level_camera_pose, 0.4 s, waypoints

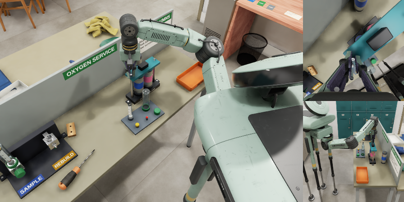R -73 768 788, 0 100 0, 100 0 4, 8. Base. Camera 961, 2 78 63, 100 -3 0
R482692447500600500600500504008 B500500500

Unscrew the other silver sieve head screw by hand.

R482692447500600500557500583005
